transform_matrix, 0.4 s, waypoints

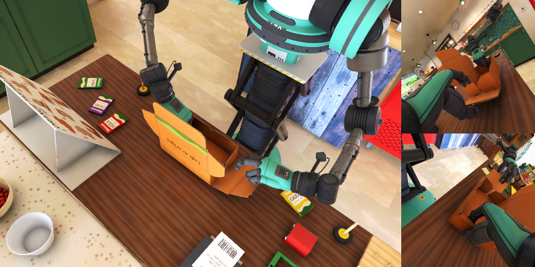R 426 -106 924, 4 -7 -100, -10 99 -7, 3, tips 17 36 124, 21 54 124, 7 54 122, -10 43 55, -22 42 50. L 442 178 968, 15 -58 -80, -22 77 -60, 62, tips 15 -8 124, 24 -85 125, 6 -85 125, -10 -40 66, -21 -39 60. Base. Camera 913 310 1750, -50 -34 -80, -63 78 6
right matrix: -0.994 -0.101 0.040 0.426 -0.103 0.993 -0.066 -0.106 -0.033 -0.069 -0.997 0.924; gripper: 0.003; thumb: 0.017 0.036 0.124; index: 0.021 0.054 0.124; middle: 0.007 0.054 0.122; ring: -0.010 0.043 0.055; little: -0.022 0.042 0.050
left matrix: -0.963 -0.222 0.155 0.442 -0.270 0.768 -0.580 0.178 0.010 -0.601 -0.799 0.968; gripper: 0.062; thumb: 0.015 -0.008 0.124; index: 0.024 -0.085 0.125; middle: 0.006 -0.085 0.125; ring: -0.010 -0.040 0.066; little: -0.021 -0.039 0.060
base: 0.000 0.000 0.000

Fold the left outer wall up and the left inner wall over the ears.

right matrix: -0.994 -0.102 0.030 0.425 -0.104 0.987 -0.123 -0.105 -0.017 -0.125 -0.992 0.914; gripper: 0.000; thumb: 0.021 0.075 0.102; index: 0.020 0.037 0.115; middle: 0.005 0.040 0.115; ring: -0.010 0.043 0.056
left matrix: -0.963 -0.234 0.136 0.443 -0.270 0.815 -0.512 0.137 0.009 -0.529 -0.848 0.992; gripper: 0.051; thumb: 0.015 -0.011 0.125; index: 0.024 -0.080 0.125; middle: 0.006 -0.080 0.125; little: -0.021 -0.039 0.059
